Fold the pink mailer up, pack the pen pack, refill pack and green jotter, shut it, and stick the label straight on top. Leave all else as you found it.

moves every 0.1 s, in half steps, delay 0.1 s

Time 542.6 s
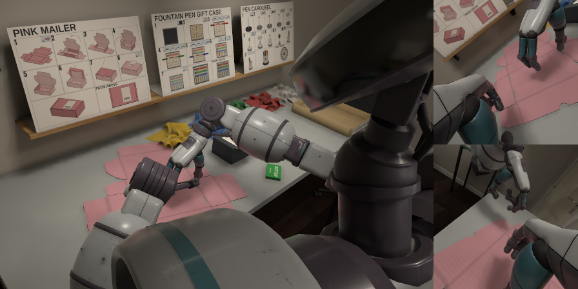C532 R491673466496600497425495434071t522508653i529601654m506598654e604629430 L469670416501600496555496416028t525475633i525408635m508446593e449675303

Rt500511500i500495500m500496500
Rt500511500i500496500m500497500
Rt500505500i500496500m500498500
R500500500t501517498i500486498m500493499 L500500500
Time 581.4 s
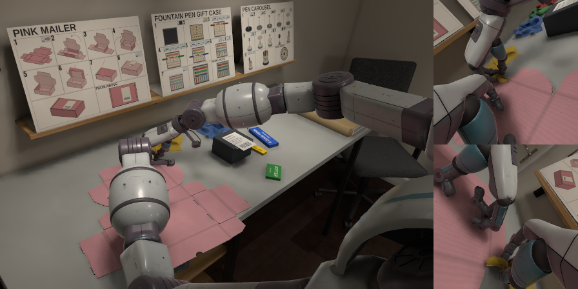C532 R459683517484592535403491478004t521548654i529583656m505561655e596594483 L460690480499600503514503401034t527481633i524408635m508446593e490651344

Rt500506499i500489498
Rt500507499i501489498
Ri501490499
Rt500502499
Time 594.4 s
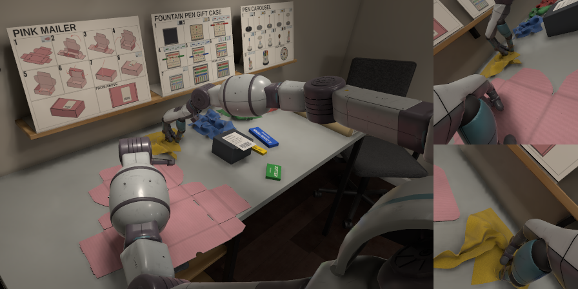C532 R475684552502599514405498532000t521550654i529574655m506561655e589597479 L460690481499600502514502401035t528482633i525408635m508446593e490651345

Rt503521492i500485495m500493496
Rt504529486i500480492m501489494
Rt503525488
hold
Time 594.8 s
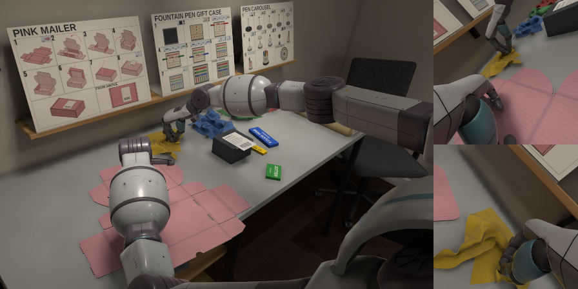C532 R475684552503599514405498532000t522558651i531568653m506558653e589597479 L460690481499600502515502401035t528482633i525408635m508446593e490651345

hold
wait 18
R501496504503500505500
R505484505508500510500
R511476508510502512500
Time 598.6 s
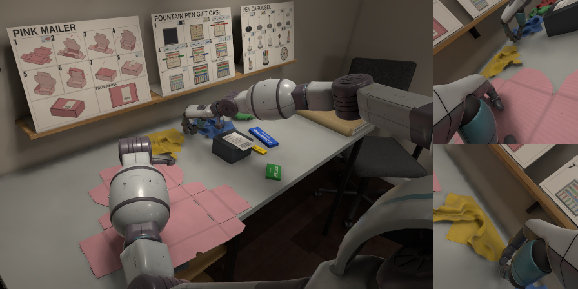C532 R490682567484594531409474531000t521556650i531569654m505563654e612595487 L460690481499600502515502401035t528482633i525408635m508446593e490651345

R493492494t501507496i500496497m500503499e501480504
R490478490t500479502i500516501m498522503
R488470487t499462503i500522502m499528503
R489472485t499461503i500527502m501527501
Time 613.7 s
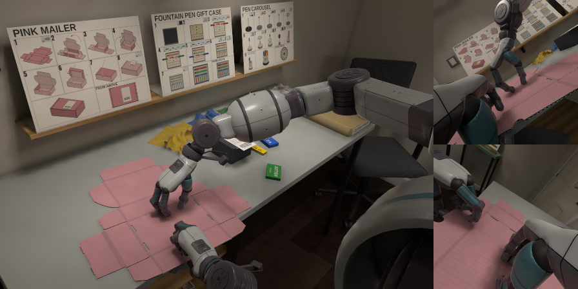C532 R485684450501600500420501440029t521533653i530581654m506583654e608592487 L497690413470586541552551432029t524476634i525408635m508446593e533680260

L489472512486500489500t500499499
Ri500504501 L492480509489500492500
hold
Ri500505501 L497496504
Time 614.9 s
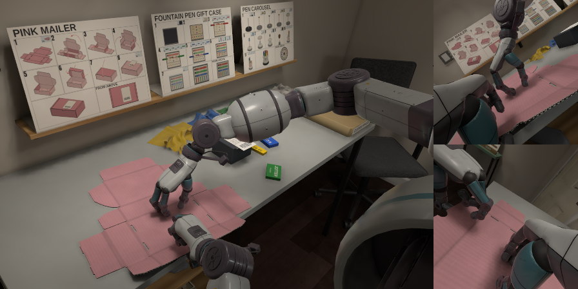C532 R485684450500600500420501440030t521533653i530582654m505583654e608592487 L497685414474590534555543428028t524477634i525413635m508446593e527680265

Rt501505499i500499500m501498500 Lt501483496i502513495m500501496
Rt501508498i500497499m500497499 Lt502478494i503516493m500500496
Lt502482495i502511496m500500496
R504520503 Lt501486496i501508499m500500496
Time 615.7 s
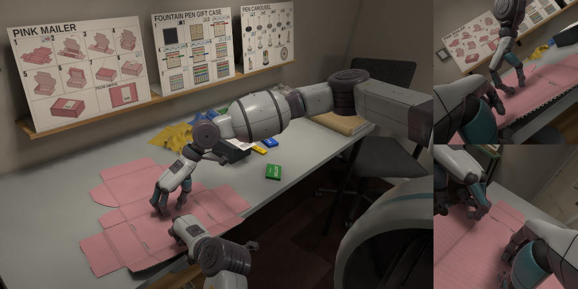C532 R484684450500600500420500440020t522540651i530580653m506581653e608592487 L497686414480592532556538426017t524470634i526418635m509447591e525679266

Rt499496501i500501501 L481488504514512472500
Rm500502500 L476476505520512472500t500499500m500499501e447466469
Rt499495501i500502501 L470470508521512470500t500497499e441462471
L463470513518512471500t500495498
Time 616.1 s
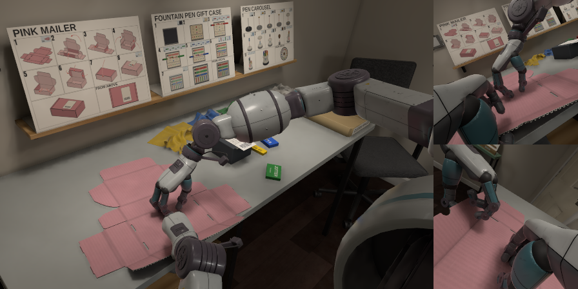C532 R484684450500600500420500440022t522539652i530580653m506582654e608592487 L494683416500591542557535425023t525474635i525416635m509446593e516674262

L460474516515510475500t499494497
Rm500500501 L455478521508508479500t499494497
Rt500497501i501502501 L454484525504506482500t499493497
L457490532500502492500t499493497
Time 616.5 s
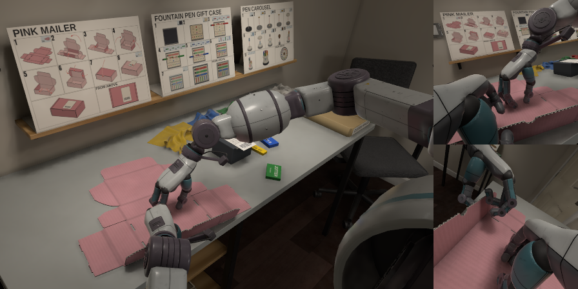C532 R484684450500600500420500441024t522537652i529580654m506583654e608592487 L487678420518585549557531424020t525472634i525416635m509446593e504667260

Rt500497501 L462500535500500502500
L468508538501498506500t499493498
L470516537503498505500
L478522528503500505500t499495499
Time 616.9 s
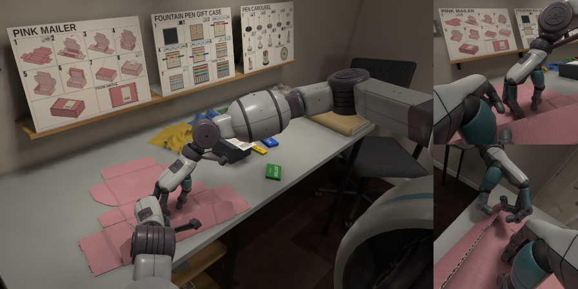C532 R484684450500600501420500441024t522537653i530580654m506583654e608592487 L479679427518585550557532425016t524467632i525416635m509446593e499667269

L487524516504500503500t499497500
L492516509
hold
hold
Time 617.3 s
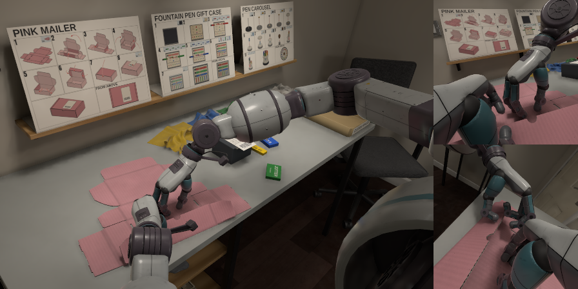C532 R484684450500600501420501441025t521537653i530580654m506583654e608592487 L478680429517584551557534425015t525466631i525416635m509446593e499667270

Ri500502501 Lt498499501
hold
Lt497499502
hold
L494512507t497500502
hold
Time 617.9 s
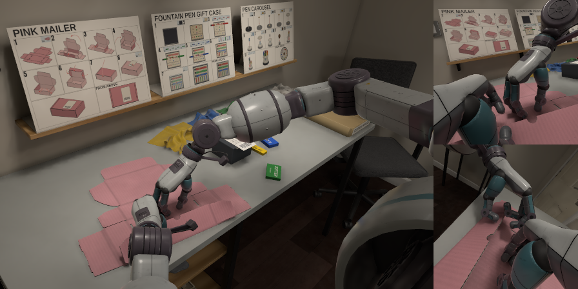C532 R484684450500600501420500440025t521536653i529580654m506582654e608592487 L478680429517584551557534425015t525466631i525416635m509446593e499667270

Lt497500502
hold
hold
Lt496501502
hold
Lt496501503
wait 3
Lt496501502
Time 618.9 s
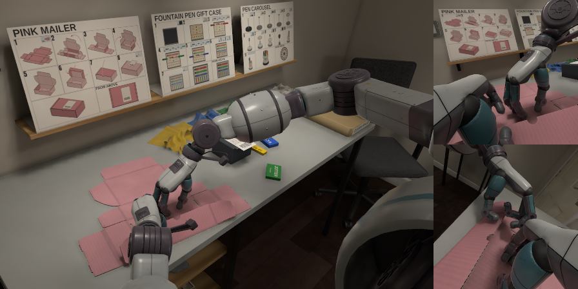C532 R484684450500600501420500440025t521536653i529580654m506582654e608592487 L478680429517584551557534425016t524467633i525416635m509446593e499667270

hold
hold
Lt496502503
hold
hold
hold
hold
hold
hold
hold
hold
hold
Lt496502502
hold
Lt496503503
hold
hold
hold
hold
hold
hold
Lt496502502
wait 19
Lt496502502
hold
hold
hold
hold
hold
hold
Lt496502501
hold
hold
hold
hold
Lt496501501
hold
hold
hold
Lt496500501
hold
hold
Lt496500501
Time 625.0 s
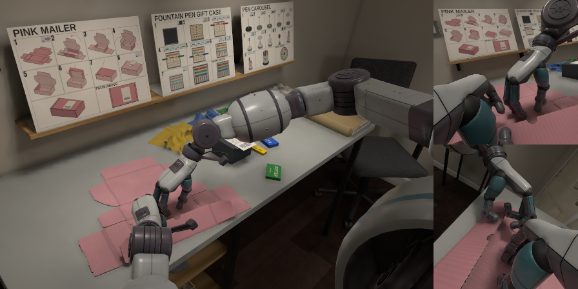C532 R484684450500600501420500440025t521536653i529580654m506582654e608592487 L478680429517584551557534425017t524468631i525416635m509446593e499668270

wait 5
Lt496500500
hold
hold
hold
Lt497499501
hold
hold
hold
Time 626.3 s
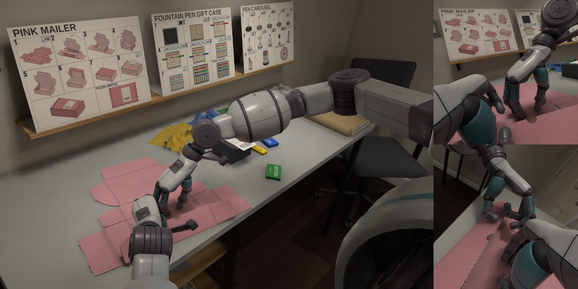C532 R484684450500600501420500440025t521536653i529580654m506582654e608592487 L478680429517584551557534425016t524467631i525416635m509446593e499668270

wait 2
L491512506
L488514510500502500500
L487514512500504500500
Rm500501500 L487514512500504500500
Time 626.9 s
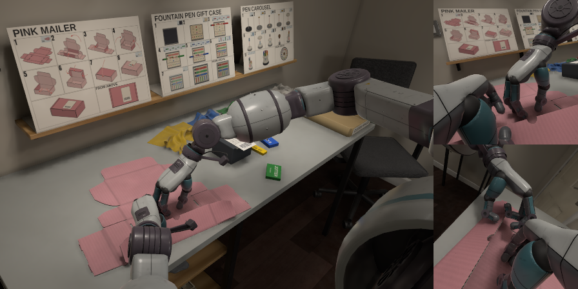C532 R484684450500600501420500441025t521536653i529580654m506582655e608592487 L477681430517584551556534425016t524467630i525416635m509446593e498667271

hold
Lt497500501
hold
hold
hold
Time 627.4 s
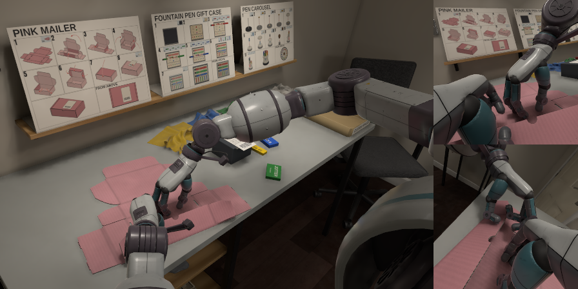C532 R484684450500600501420500441026t521536653i529580654m506583654e608592487 L476681430517584551555534424016t524467631i525416635m509446593e497666271

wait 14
Lt497500502
hold
hold
Lt498501502
hold
hold
hold
hold
hold
hold
hold
hold
hold
hold
hold
hold
hold
Lt498501502
hold
hold
hold
hold
hold
hold
hold
hold
hold
hold
hold
hold
hold
Lt498501503
hold
L495514505
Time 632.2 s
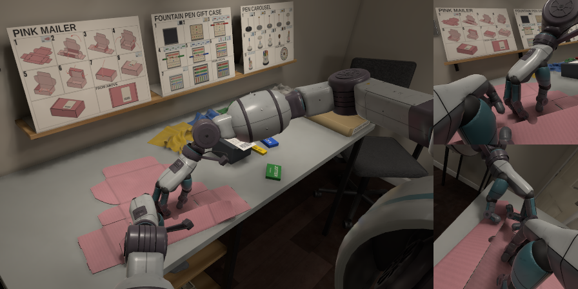C532 R484684450500600501420500441026t521536653i529580654m506583654e608592487 L476681430518584551555534424016t524467632i525416635m509446593e497666271

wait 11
Lt497501502
hold
hold
hold
hold
hold
hold
hold
hold
hold
Rt500497500 L506492491494502501500
Ri501503500m500501500 L515474479487504503500
Rt500496500i501504500m500502500 L521476470481498510500t498502502
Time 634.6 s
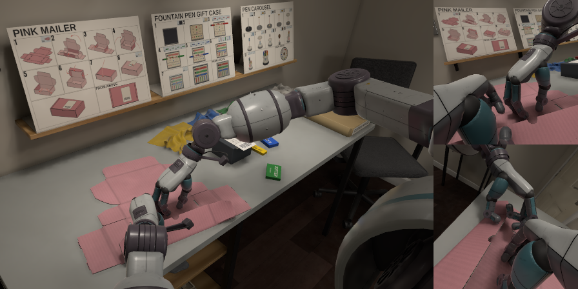C532 R484684450500600501420500441026t521536653i529580654m506583654e608592487 L477680429518585549555533423016t523467633i525416635m509446593e496665271

Rt500495501i500505501 L523486466476494517500
Ri500505501m500503500 L525484466473492521500t500501500
Rt500494501i500506502m500503501 L517470469474492519500t501500500
Rt500493501i501507502 L497450467477494514500t502499499e462474517
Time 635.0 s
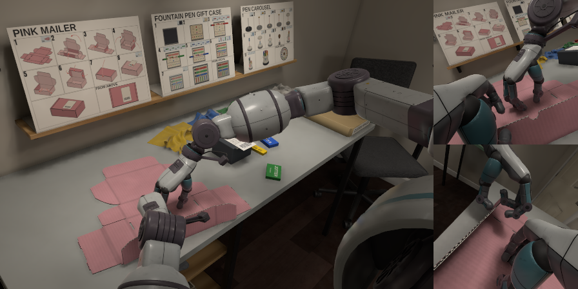C532 R484684450500600501420501441027t522535652i529581653m506584654e608592487 L481675422506593536554527420018t522469635i525416635m509446593e495665270

R504514501t500492501 L469432461481494510500
R504482499i501508502e501480504 L440434447484494509500
R502446498e505460507 L415446435485492505500t501499499
R498414500t500501500i500501500e509452508 L402456441487484483500
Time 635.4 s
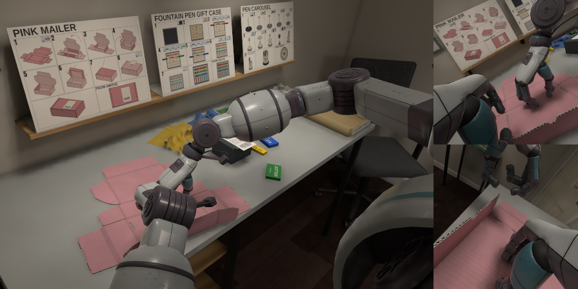C532 R485683451501600501420501440038t521528653i530587655m506586655e609590488 L475663412496597523556521420017t523468634i525416635m509446593e486657271

R501410496500502500500t500503500i500497499m500499500e512448509 L399464455490476461500
R509428488500516502500 L406476470493474447500
R514442482501534504500i500498500 L416480483495472446500
R518464473501542504500 L431486488496474450500
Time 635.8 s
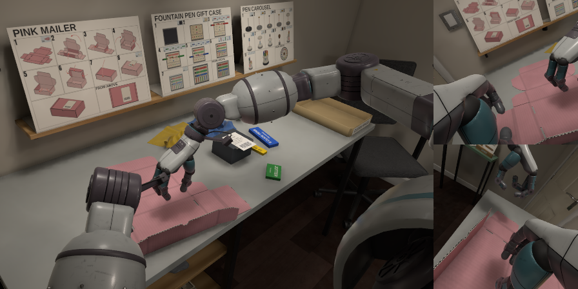C532 R486665449500600501417501445036t522530653i530586655m506586655e612579490 L454655402517597516570500428016t524467633i525416635m509446593e477648269

R521482470501542506500e529480506 L443490488495478456500
R521492468501542506500 L447492489496480460500
R521496468501544506500 L445490491496480460500
R519496469500546508500 L445494491496480458500
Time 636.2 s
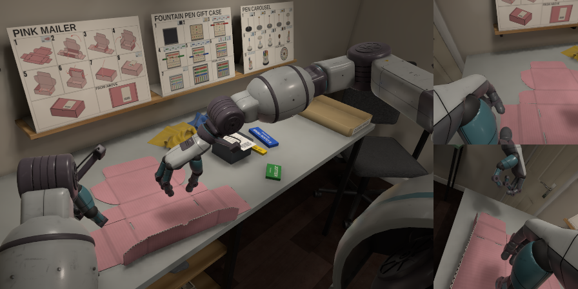C532 R490659443496600503403497478035t522530653i530586655m506585655e620574491 L441651399549585520576469443016t524467633i525416635m509446593e473646277

R519500467502550509500 L439494487497476456500
R522498462502556509500 L434492484496474450500
R523496458502562509500e481556492 L428490483495472444500
R525496456504564509500e462550488 L426492485495472444500
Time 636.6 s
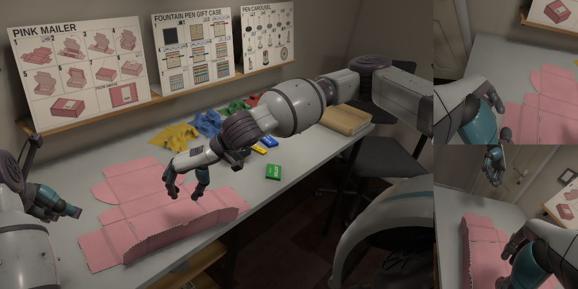C532 R495657435492599506402491517035t522530653i530586655m506585655e620586491 L428648397572563529568440458016t524467633i525416635m509446593e469643285

R523496458504564509500e444550482 L439496487495478454500
R523496456504564509500e429550477 L471498492499488477500
R523500458504560509500e417552468
R521504459505556505500e414552464
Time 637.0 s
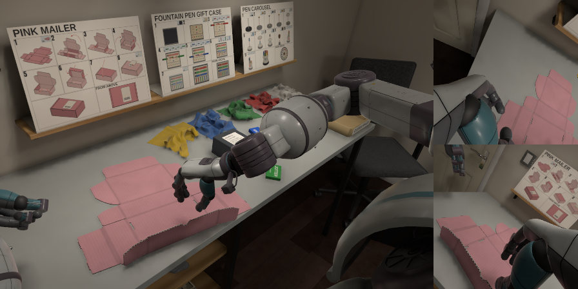C532 R499656428488599511419484556035t522530653i530586655m506585655e611594488 L419646395582542538554423467016t524467633i525416635m509446593e467641290

R507516467502546502500e419550459
R483536474500532498500e430546461 L498500502
R475546485499518496500e447536469
R483526492499508496500e473518484
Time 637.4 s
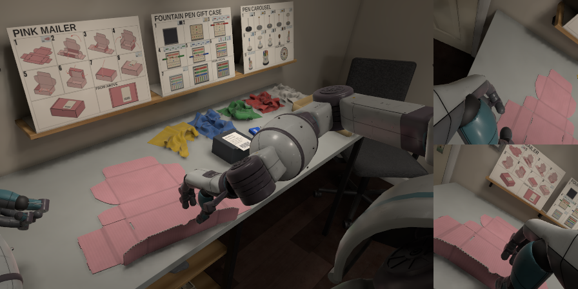C532 R500659421488598515443481580035t522530653i530586655m506585655e596605480 L419646395582542538555423468016t524467633i525416635m509446593e468641290

hold
hold
R502502500
hold
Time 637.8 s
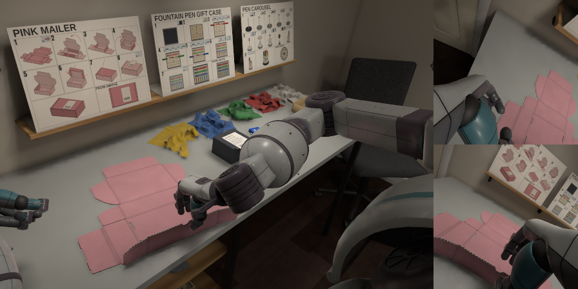C532 R498662420490598514445482582035t522530653i530586655m506585655e593607478 L419646395582543538555423468016t524467633i525416635m509446593e467641290

hold
R500502500 L500502500
R500502500
hold
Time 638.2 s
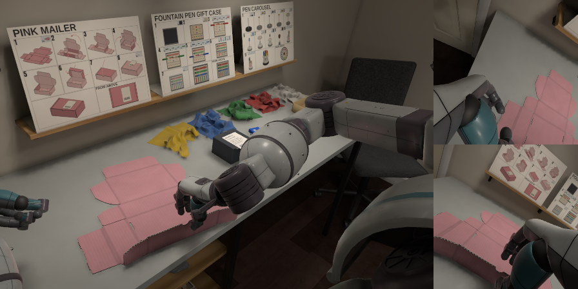C532 R498663420490598515445483582035t522530653i530586655m506585655e593607478 L419646395582543538555423468016t524467633i525416635m509446593e467641290

hold
hold
R494518507495500497500
R491536514491500494500
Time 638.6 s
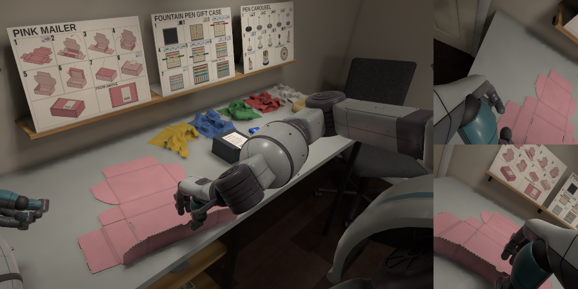C532 R497664420491599513445484582035t522530653i530586655m506585655e594608478 L419646395582543538555423468016t524467633i525416635m509446593e467641290

R493544513
R496542507e505514497
R497540504e503510496
R497534504
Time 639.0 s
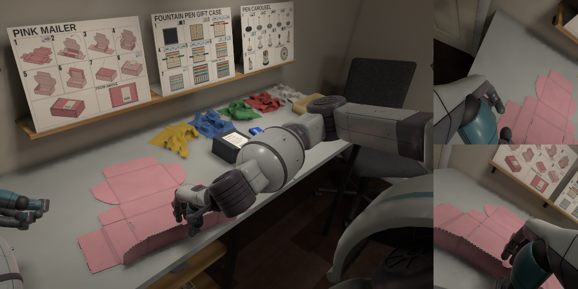C532 R496673422493599511445487582035t522530653i530586655m506585655e595611478 L419646395582543538555423468016t524467633i525416635m509446593e467641290

R500522502
R502510500
hold
hold
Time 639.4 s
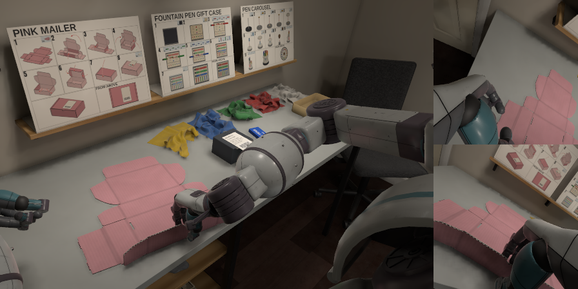C532 R496676423493599511445487582035t522530653i530586655m506585655e596612477 L419646395582543538555423468016t524467633i525416635m509446593e467641290

hold
hold
R500498500
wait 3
Rt500504500i500495500m500496500
Rt500505500i500493500m500495500
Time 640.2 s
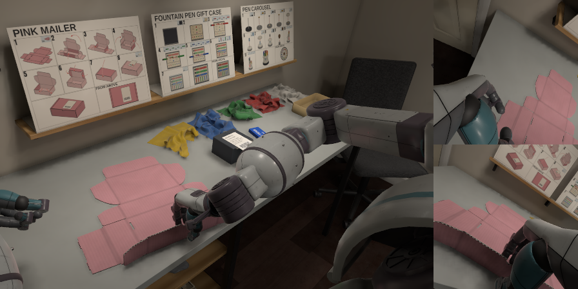C532 R496676422493599511445487582033t522531653i530585655m506584655e596612477 L419646395582543538555423468016t524467633i525416635m509446593e467641290

Rt500505500i500493500m500494500
Rt500505500i500493500m500494500
Rt500505500i500493500m500494500
Rt500505500i500493500m500494500
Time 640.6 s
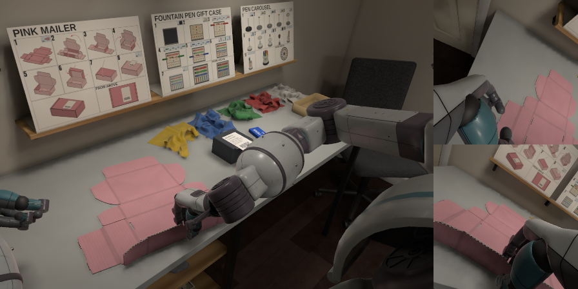C532 R496676422493599511445487582018t522538653i530575655m506577655e596612477 L419646395582543538555423468016t524467633i525416635m509446593e467641290

Rt500505500i500493500m500494500
Rt499505500i500493500m500494500
Rt499505500i500493499m500494500
Rt500505500i500497499m500494500
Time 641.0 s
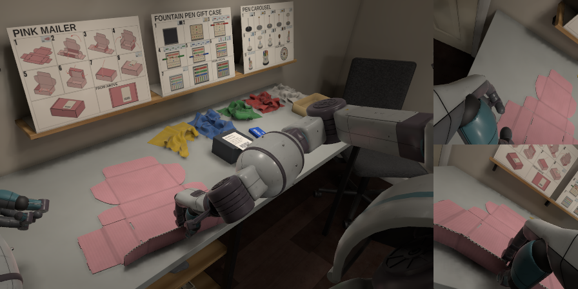C532 R496676423493599511445487582006t521543653i530568656m506570655e596612477 L419646395582543538555423468016t524467633i525416635m509446593e467641290

Rt500505499m500495499
Rt501506498i499495498m500498498
Rt502517494i499486495m500495497
Rt503527489i499480492m500492495
Rt504530487i499479490m501491495
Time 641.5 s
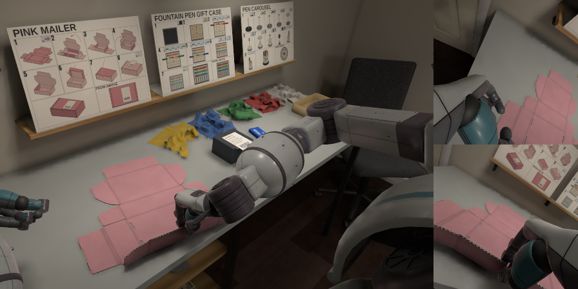C532 R496676422493599511445487582000t521547653i530565655m506566654e596612477 L419646395582543538555423468016t524467633i525416635m509446593e467641290

Ri498479490m501491495
Rm501491496
hold
hold
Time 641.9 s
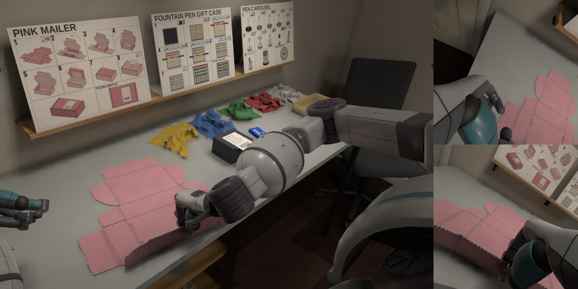C532 R496676422493599511445487582000t521547653i529564654m506565654e596612477 L419646395582543538555423468016t524467633i525416635m509446593e467641290

Lt500501502i500498503m500500501
Lt501508510i499489512m499499514
Lt501520519i501473519m498485539
Lt501533518i502464515m497450556
Lt498535508i505470505m498435545
Lt497524500i504487499m499448519
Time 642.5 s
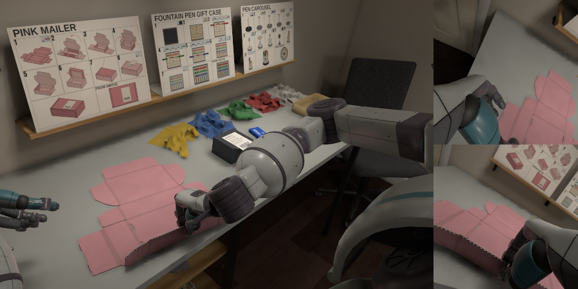C532 R496676422493599511445487582000t521547653i529564654m506565654e596612477 L419646395582543538555423468060t525488652i525387655m506430635e467641290

Li503494498m500472501
Lt498506499m500485499
hold
hold
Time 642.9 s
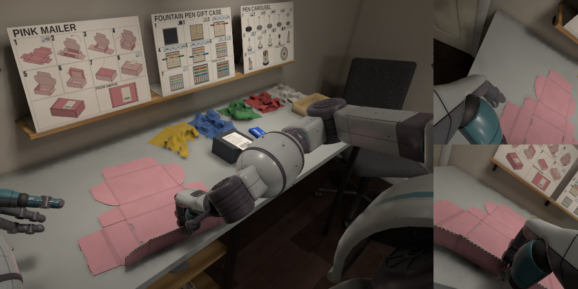C532 R496676422493599511445487582000t521547653i529564654m506565654e596612477 L419646395582543538555423468119t522514652i530375655m505372654e467641290

hold
R500474500496500497500 L505508507489488496500t500496501i500501500m500505500
R500448500495500497500e498474510 L507518516479476494500t500493501i500504499m500508500e495492493
R500438500495500497500e496466511 L510522519475472493500t500490501i500506499m500511500e489482485
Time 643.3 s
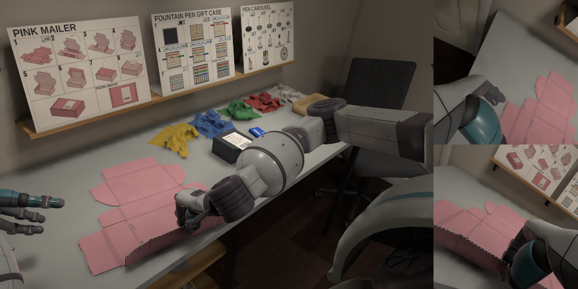C532 R496672422494599509445489583000t521547653i529564654m506565654e596610478 L419647396580543541555420476116t521512652i530378656m505373654e467640289

R500440498495498495500e498466512 L509520516477474491500t500490501i500506499m500511501e491488492
R500438498495494495500e500466512 L504512509487484495500t500490500i500507499m500511500
R501436496495490495500e503466513 L501506504t500489500i500509500m500511500
R502436492495488497500e504466511 Lt500489500i500510500m500511500
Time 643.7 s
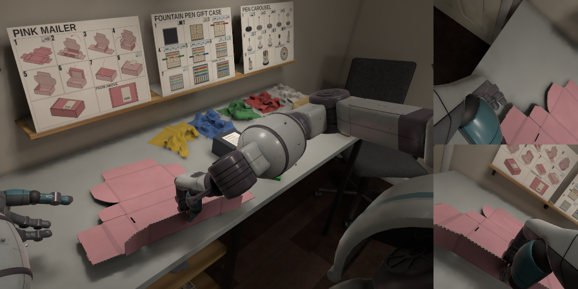C532 R497659422496600505442493581000t521548653i529564654m506565654e596602481 L421651399576546547554416495092t522498653i530386655m505387655e466639288

R502436492496488497500e502464511 L500500500500500500500t500489500i500510500m500511500
R502438492496488497500e502464509 Lt500489500i500511500m500511500
R501438494495488497500e503464507 Lt500490500i500511500m500511500
R501436496495490495500e502462509 Lt500490500i500511500m500511500
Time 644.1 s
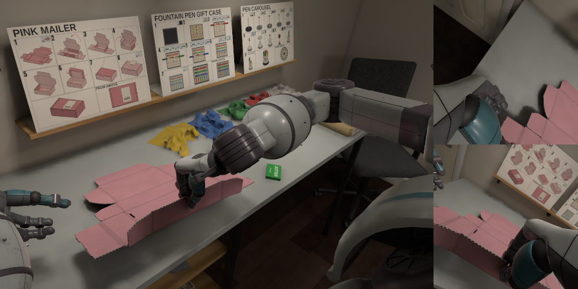C532 R497645420498600502435497576000t521548653i529564654m506565654e596595483 L421651399576546547554416495064t521485653i529400655m505401655e466638289

R501436496495490495500e500462508 Lt500491500i500511500m500511500
R498436498495490495500 Lt500491500i500505500m500505500
R498442500495492495500t503529488 Lt500493500i500505500m500504500
R498464500 Lt500497500
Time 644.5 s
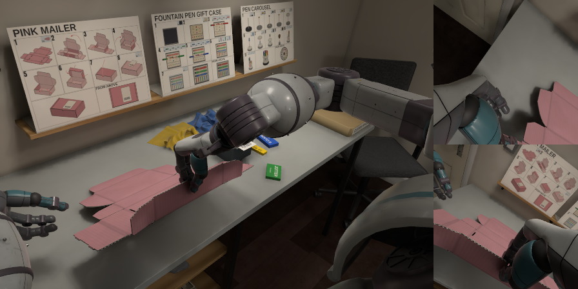C532 R498633419501600499430502571000t521548652i529564654m506565654e596589484 L421651399576546547554416495043t521475653i529411655m506412655e466639289

R500488500 Lt500501500i500501500m500501500
Lt500495499i500504499m500503499
Lt500499500i500501500m500501500
Lt500497500i500502500m500501500
Lt500501500i500499500m500499500
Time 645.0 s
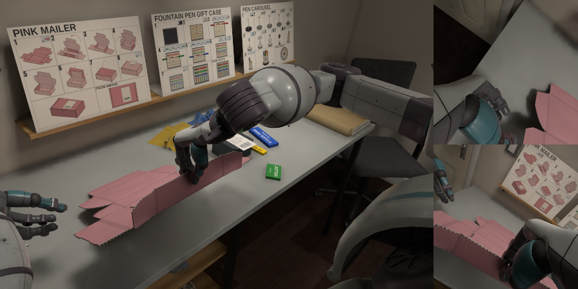C532 R497628419503600498429504570000t521548653i529564654m506566654e596586484 L421651399576546547554416495035t521470653i529414654m506415654e466639289

L502498498
hold
hold
hold
L512514509488496491500e490486508
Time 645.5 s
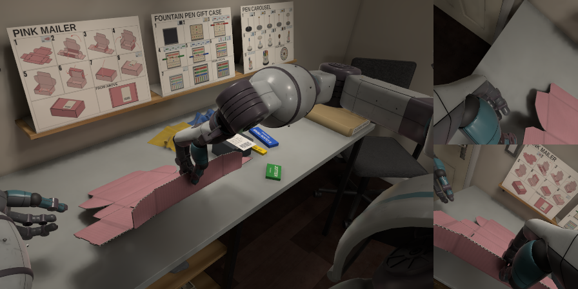C532 R498628419503600498429504570000t521548653i529564654m506566654e596586484 L421651399576546547554416495036t521471653i529414654m506414654e466639288

L525530519477494483500e482474517
L528538522471494482500e479470522
L528540522471494482500e480472527
L528538522473494480500e481474531
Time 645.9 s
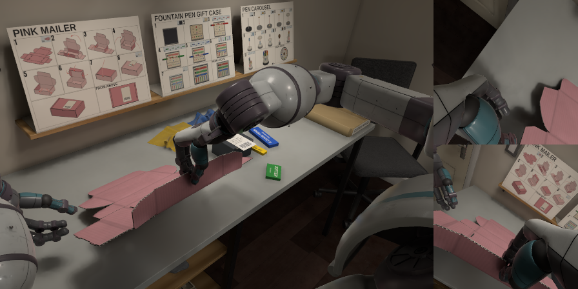C532 R498629419503600498429504570000t521548653i529564654m506566654e596586484 L426657402579544542544411512036t521471653i529414654m506414654e463634291

L528536524473494480500e484476536
L532530531482494480500e485476534
L539524539490496478500e488478526
L540516541499496477500e495488523
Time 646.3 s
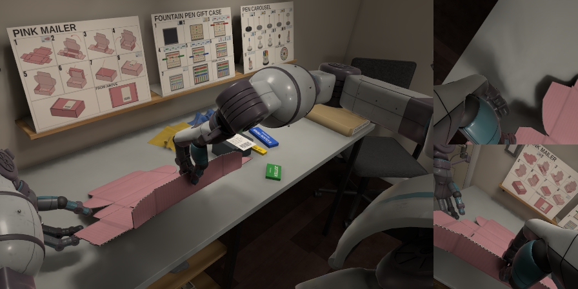C532 R497628419503600498429503570000t521548653i529564654m506566654e596587484 L433664409584538539528408528036t521471653i529414654m506414654e460629298

L540512541503494478500e505508526
L539506541506496479500e513520525
L539508539509498477500e517526526
L535506538513498478500
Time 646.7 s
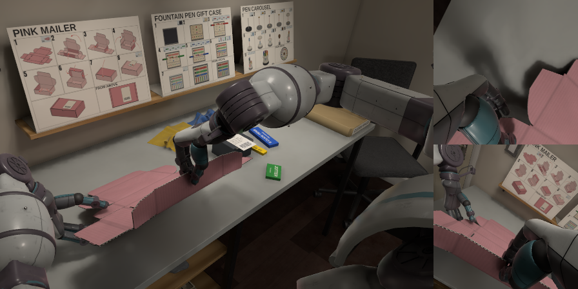C532 R498628419503600498429503570000t521548653i529564654m506566654e596587484 L443666419588520543510404525036t521471653i529414654m506414654e461631305

L533508536515498479500
L532506535515498479500
L530504533512498480500
L518504520508498489500
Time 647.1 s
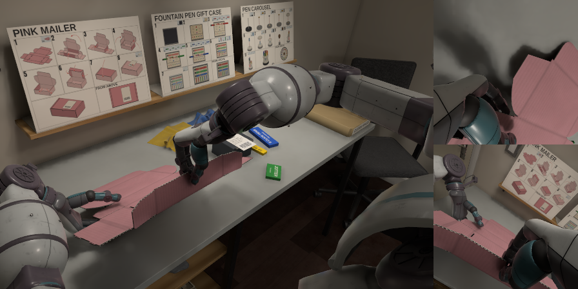C532 R497628419503600498429503570000t521548653i529564654m506566654e596587484 L450666426589504545496401517036t521471653i529414654m506414654e465636309

L507502506503500496500
hold
hold
L500502500500500498500t500499500m500501500
